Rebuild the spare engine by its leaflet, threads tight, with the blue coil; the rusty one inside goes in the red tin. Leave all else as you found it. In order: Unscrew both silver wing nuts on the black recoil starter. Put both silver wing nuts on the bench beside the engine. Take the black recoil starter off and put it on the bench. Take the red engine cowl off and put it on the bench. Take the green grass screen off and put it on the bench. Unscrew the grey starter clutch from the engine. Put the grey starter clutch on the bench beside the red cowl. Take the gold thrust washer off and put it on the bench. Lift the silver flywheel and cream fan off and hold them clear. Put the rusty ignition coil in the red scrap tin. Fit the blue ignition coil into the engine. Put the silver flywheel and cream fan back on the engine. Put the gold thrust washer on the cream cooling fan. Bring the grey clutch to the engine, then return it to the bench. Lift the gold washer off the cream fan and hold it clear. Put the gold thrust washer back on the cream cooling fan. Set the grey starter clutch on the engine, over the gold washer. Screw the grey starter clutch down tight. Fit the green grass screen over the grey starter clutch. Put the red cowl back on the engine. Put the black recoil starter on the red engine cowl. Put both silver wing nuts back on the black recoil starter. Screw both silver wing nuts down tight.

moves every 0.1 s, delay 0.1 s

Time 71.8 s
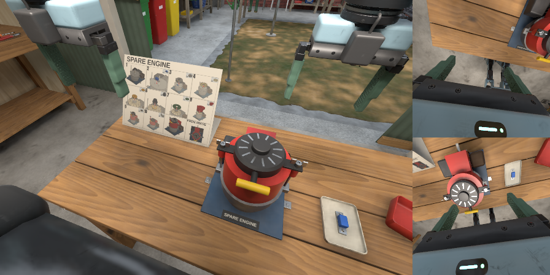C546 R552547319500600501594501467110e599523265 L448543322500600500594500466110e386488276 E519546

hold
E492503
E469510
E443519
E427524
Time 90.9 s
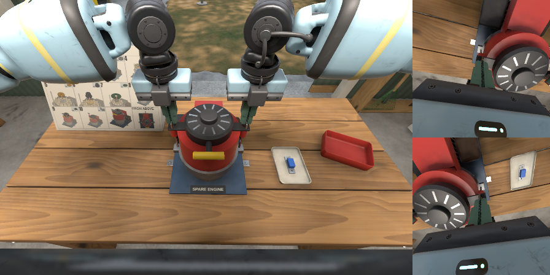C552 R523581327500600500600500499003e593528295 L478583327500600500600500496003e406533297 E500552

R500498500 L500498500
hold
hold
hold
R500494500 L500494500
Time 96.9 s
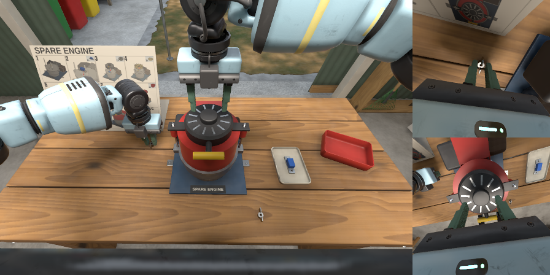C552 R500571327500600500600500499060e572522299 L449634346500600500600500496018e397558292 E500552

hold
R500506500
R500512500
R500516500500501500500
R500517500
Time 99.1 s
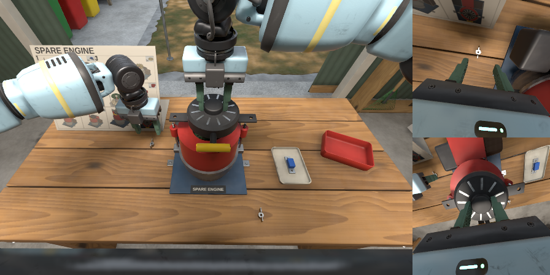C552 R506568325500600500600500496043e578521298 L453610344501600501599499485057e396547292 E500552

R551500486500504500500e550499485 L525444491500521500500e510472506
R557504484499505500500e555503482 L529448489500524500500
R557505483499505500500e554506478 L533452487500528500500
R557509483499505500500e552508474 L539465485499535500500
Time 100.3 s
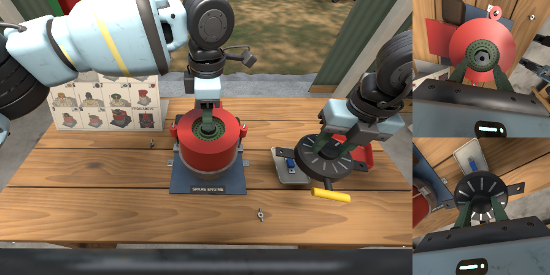C552 R574590305500600500597500476043e635536258 L501583327500600499498499400057e427534302 E500552

R548530486500505499500 L501503499
R549531485500505500500
R549531486500504500500
R548531486500504500500
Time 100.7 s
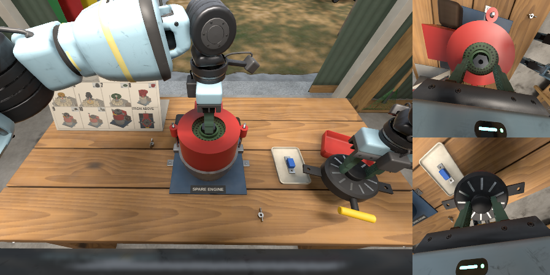C552 R593602300500600500595500470043e641541243 L501583326501600500496500400057e427534302 E500552

R547530486500504500500
R543531487500504500500
R536531489499503499500
R523529493499502499500
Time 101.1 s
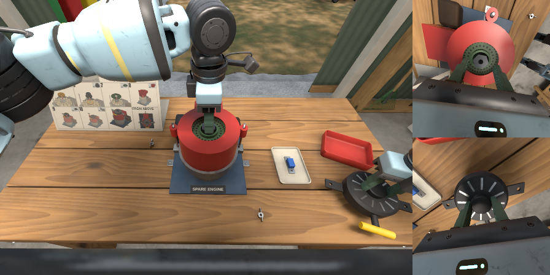C552 R614618294500600500593500464043e645544226 L501583326501600500497500400057e427535302 E500552

R511524496500501500500
R503517498
R500510500
L500500500
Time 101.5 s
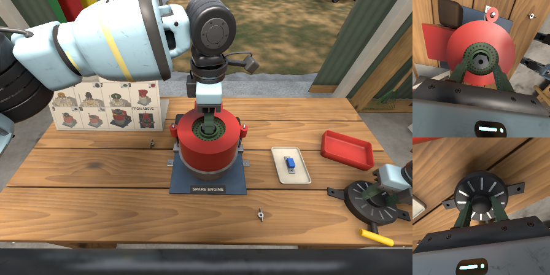C552 R617626293500600500593500464043e645544226 L501583326501600500497500400057e427535302 E500552

R500501500
hold
R500501500
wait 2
L500506501500500501500
L500512501
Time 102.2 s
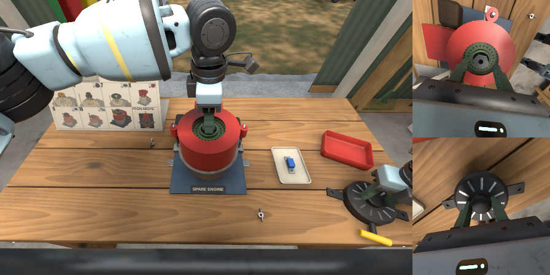C552 R617626293500600500593500464043e645545226 L501584327501600500497500400057e427535302 E500552

L500517501
L500518500
L500512500
R500502500500500500517 L500506500500500500514
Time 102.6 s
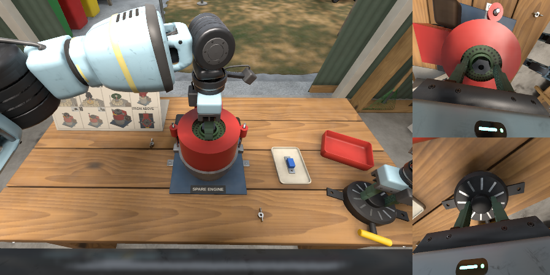C552 R617626293500600500593500464043e645545226 L501591327500600500497500400057e428539302 E500552

hold
hold
hold
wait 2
R499495500 L500498500500500500508
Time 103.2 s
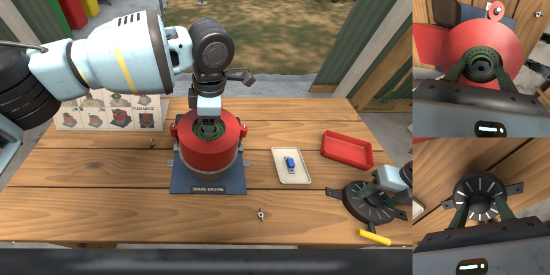C552 R617626293500600500593500463059e645545226 L501591327500600500497500400070e428539302 E500552

R498488500 L500495500
R493477503 L500488500
R485471505500499500508 L500480500
R470472508500497500500 L500472500e502482499
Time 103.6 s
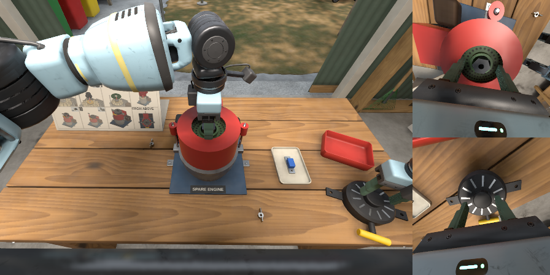C552 R615619294500600500593500464060e645544225 L501588327500600499497499400071e427538302 E500552

R458476512500496500500 L500465500
R450478515500496500500e494495539 L500458500
R447479516500496500500 L499456500
R447479516500495500500 L494459499
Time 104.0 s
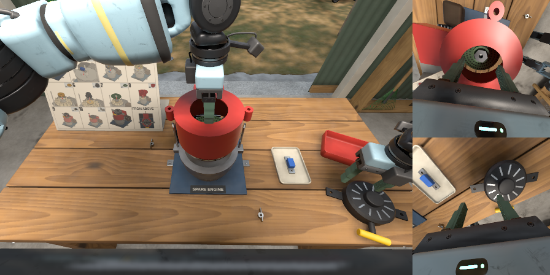C552 R594607300500600501595500470068e642542241 L501570326500600499497499400071e429527301 E500552

R447481515499495500500 L485465498
R447480516500495500500 L469477497501501500500e471481492
R446480516500496500500 L454489495e455484488
R446480515500496501500 L444497493e447494486
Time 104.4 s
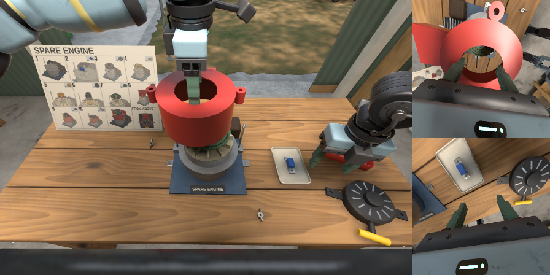C552 R573600306501600500597499476068e636540257 L491560326499600500496500400071e423522299 E500552

R446479516500495501500 L440501492e445504484
R447480516500495500500 L439503492e446508480
R447480516500495500500 L440503492e448508477
R447479516500495500500 L443509493e452509474
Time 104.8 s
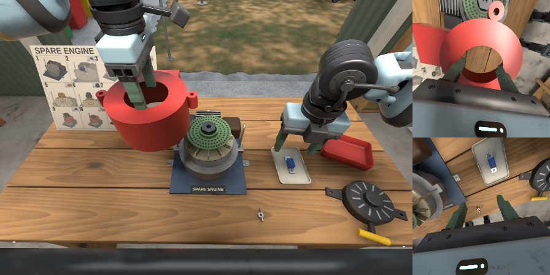C552 R547590314501600500599499484068e617534281 L462561322500600500496500400071e394523289 E500552

R447480515500495501500 L448519493
R447480516501496501500 L455531495
R447482516501496500500e451487524 L461541496500499500500
R445485516500495500500e448488521 L464548496
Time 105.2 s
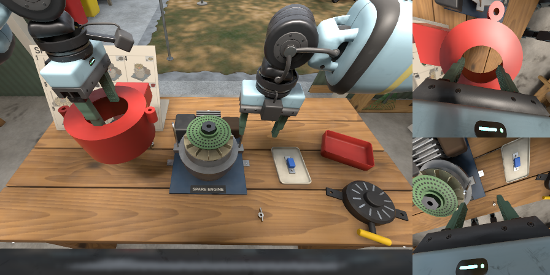C552 R524581320500600500600500491068e596529294 L442574320500600500496500400071e377531278 E500552

R446489515500495500500e448492517 L465549496
R453496513500496500500 L465550496
R462502511501497501500 L466548496
R476508507501498501500 L470549496
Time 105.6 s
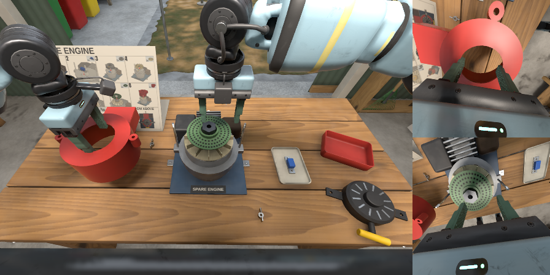C552 R503579326500600499600500497068e575527300 L427596318500600500496500400071e368541267 E500552

R489509504 L474545497
R498507502500499500500 L483538498
L491530499
L497519500
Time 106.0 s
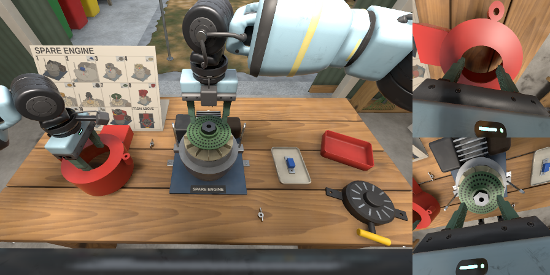C552 R500582327500600500600500498068e572529300 L419614317500600500496500400071e365548262 E500552

L499511500
L500505500
hold
R500501500
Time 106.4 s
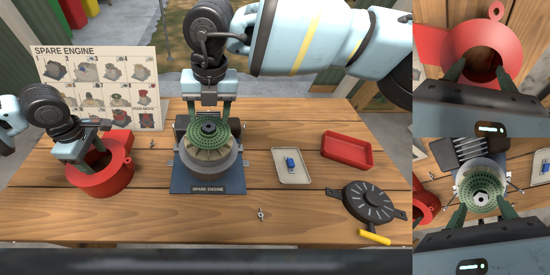C552 R500582327500600500600500498068e572529301 L418617317500600499496499400071e364549263 E500552

hold
hold
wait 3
R499506500
R499513500
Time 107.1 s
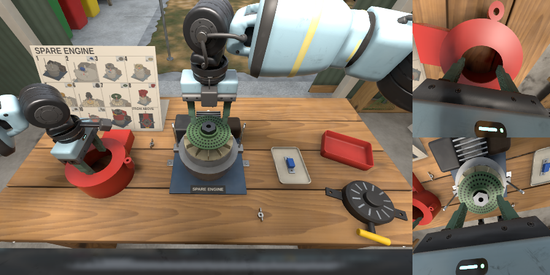C552 R500582327500600500600500498068e572529300 L418617317500600499496499400071e365549263 E500552

R499518500
R500518500
R500514500
R500507500
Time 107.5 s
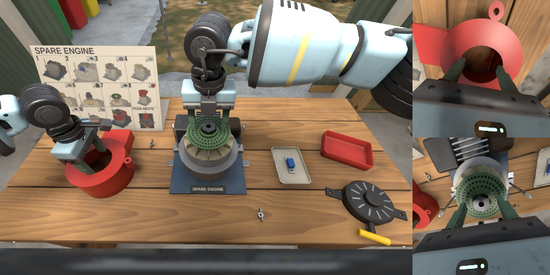C552 R500589327500600500600500498068e572533301 L418617317500600499496499400071e365549263 E500552

hold
hold
R500500500500500500468 L500503500501500500490
L500503500501500500490
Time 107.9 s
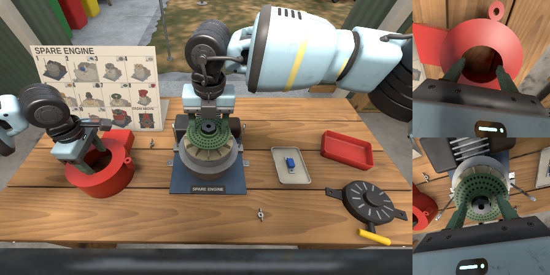C552 R500590327500600500600500498068e572533301 L418617317500600499496499400071e365549263 E500552

L500503500501500500490
L500500500500500500496
hold
hold
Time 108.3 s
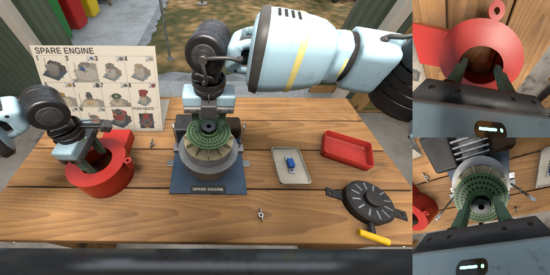C552 R500590327500600500600500498051e573533301 L418617317500600499496499400057e365549262 E500552

hold
hold
R500498500 L500494499
R500494500 L502486499500501500491
R500487500 L508476501500505500500
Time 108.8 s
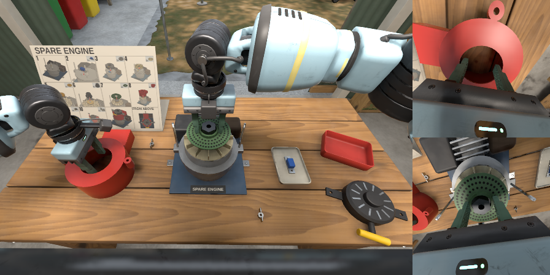C552 R500590327500600500600500498051e573533301 L418616317500600500496500400057e365549262 E500552

R500481501 L516469502500512500500
R504474504 L530467504500522500500
R511473507 L542469505500530500500e520487529
R525481516 L548469506500535500500
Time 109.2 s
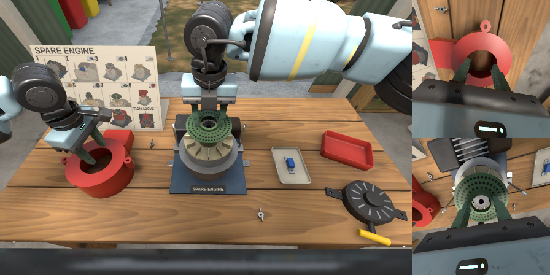C552 R501581328500600500600500499051e574528300 L428602318500600500472500404048e370544270 E500552

R538490523 L550469506500537501500
R546497529e529499493 L551470506500537500500
R550502531e526501494 L551471506500537500500
R551505532e524505494 L551474506500538500500
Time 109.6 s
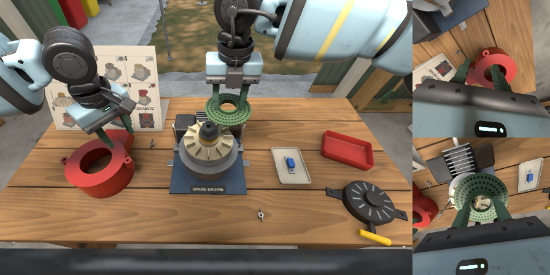C552 R518577338500600500600500498051e585528298 L450589321499600500426499433048e384538285 E500552

R551506532e521506494 L553478506500539499500
R550508531e517506495 L555484507500541499500
R548514529e513509497 L557492507500542500500
R540523525e509514499 L558495508501543500500
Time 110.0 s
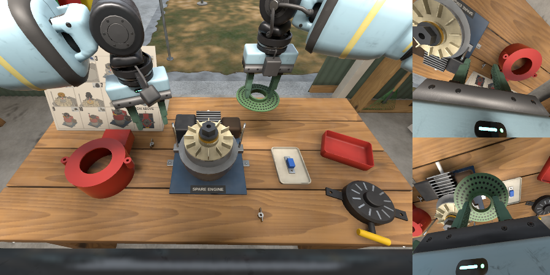C552 R537579351500600500600500498051e591530296 L470581323500600500402500479048e399535294 E500552

R532533520e506518500 L557497508501542499500
R522546514e503523501 L550501506500537499500
R515554509e501525501 L540505505500530499500
R511559507e498528501 L524510503501519499500
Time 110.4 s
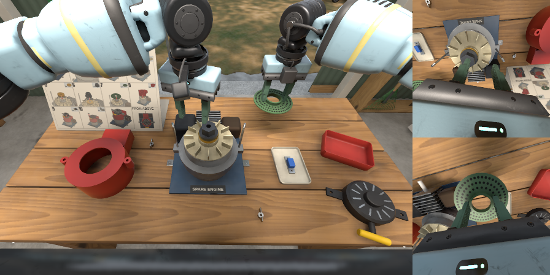C552 R553597360500600500600500498051e594541295 L496580326500600500410500544048e425534302 E500552

R510558507e495528501 L511510502501509500500
R509555505 L503508501500503500500
R507550504
R505540503
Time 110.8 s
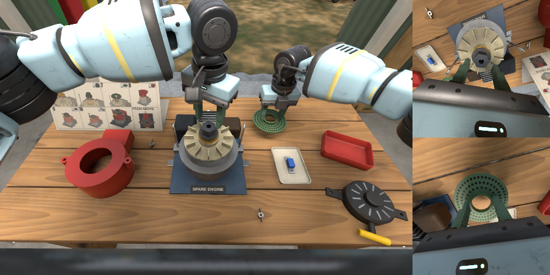C552 R557619363500600500600500498051e592550296 L501584327500600500417500556048e428536302 E500552

R502529501
R500518500
R500511500
R500505500
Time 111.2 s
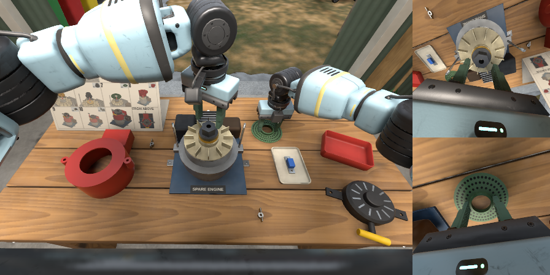C552 R558633364500600500600500498051e589558296 L501584327500600500417500556048e428536302 E500552

R500503500
L500501500
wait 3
R500500500
hold
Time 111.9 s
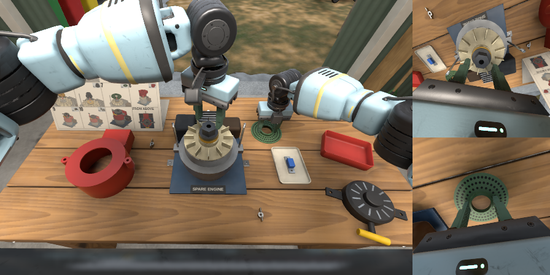C552 R558633364500600500600500498051e589558296 L501584327500600500417500556048e428536302 E500552

hold
hold
R500500500500500500517 L500502500500511500500
L500504500500522500500
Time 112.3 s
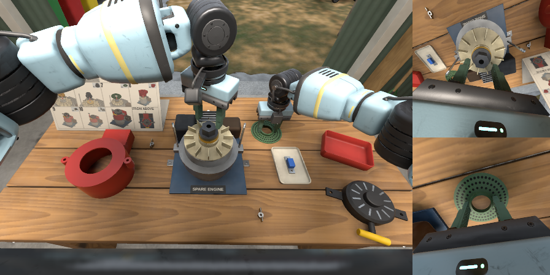C552 R558633364500600500600500498053e589558296 L501584327500600500421500561048e428536302 E500552

L500507500500530500500
L500510500500532500500
L500514500500522500500
L500514500500510500500
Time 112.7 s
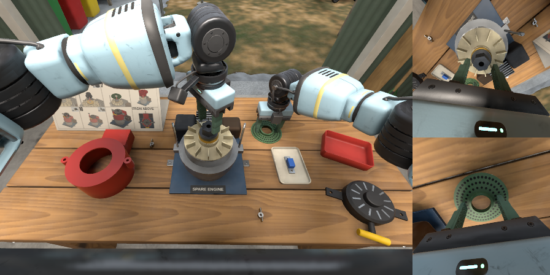C552 R558633364500600500600500498068e589558296 L501588327500600500451500587048e428540302 E500552

L500510500e499502500
L500505500500500500474
hold
hold
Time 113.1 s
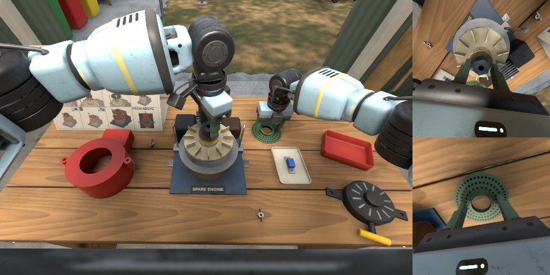C552 R558633364500600500600500498068e589558296 L501591327500600500453500588034e427540302 E500552

hold
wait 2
L500500500500485500500
L500500500500469500500
L500500500500455500500
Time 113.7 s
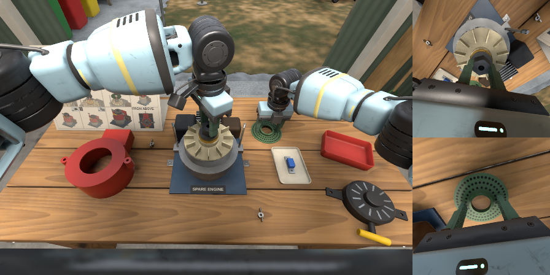C552 R558633364500600500600500498068e589558296 L501591327500600500441500581034e427540302 E500552

L500500500500446500500e500498500
L500500500500442500500
L500500500500442500500
L500500500500443500500e500499500
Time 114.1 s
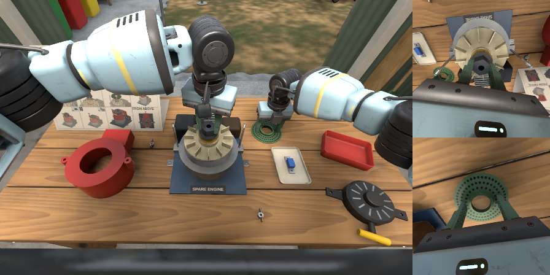C552 R558633364500600500600500498068e589558296 L501591327500600501403500525034e427540302 E500552

L500500500500443500500
L500500500499443500500
L500500500499443500500e500500500
L500500500499442500500
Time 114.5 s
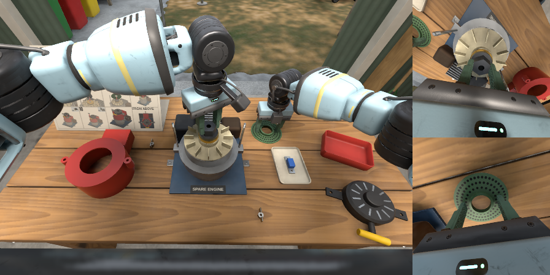C552 R558633364500600500600500498068e589558296 L501591327500600501424500435034e428540302 E500552

L500500500499442500500
L500500500499443500500e500499500
L500500500499443500500
L500500500499442500500
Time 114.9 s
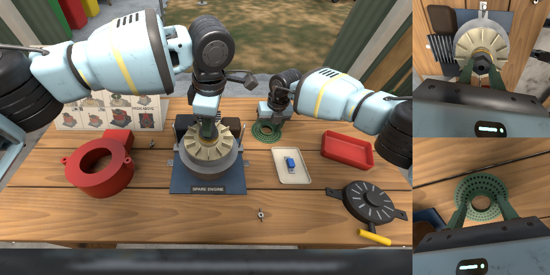C552 R558633364500600500600500498068e589558296 L501591327499600500489500401034e428540302 E500552

L500500500499442500500
L500500500499443500500e500499500
L500500500499443500500
L500500500499443499500
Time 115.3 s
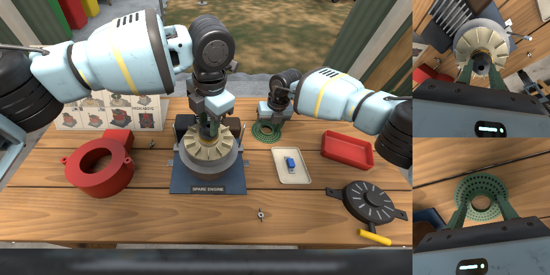C552 R558633364500600500600500498068e589558296 L501590327499600500575501434034e428540302 E500552

L500500501499442499500e499499500
L500500501499442499500
L500500501500443499500
R500501501 L500500501500443499500
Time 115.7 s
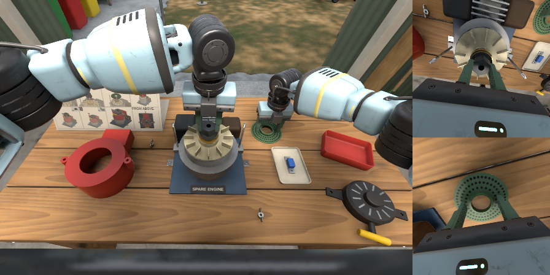C552 R558633364500600500600500498068e589558296 L501590327500600500599500514034e427540302 E500552

L500500501500444499500e499499500
L500500501500452500500
L500500501500464500500
L500500501500480499500
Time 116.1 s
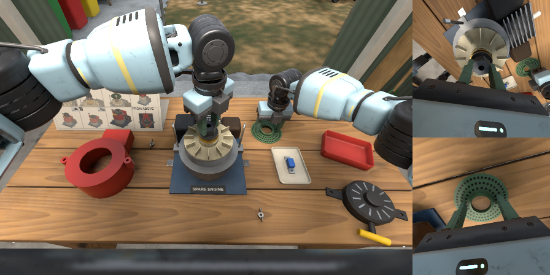C552 R558633364500600500600500498068e589558296 L501590327500600500567500574034e428540302 E500552

L500500501500493499513
hold
hold
hold
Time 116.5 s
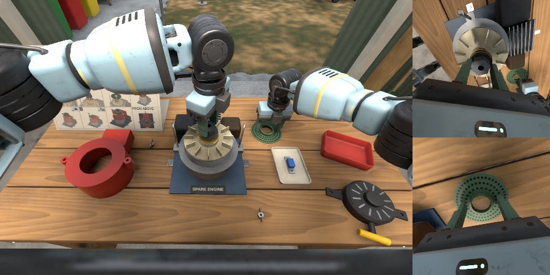C552 R558633364500600500600500498068e589558296 L501590327500600500553500585047e427540302 E500552

L500500499500503500500
L500500499500515500500
L500500500500529500500e500498500
L500500500500543500500
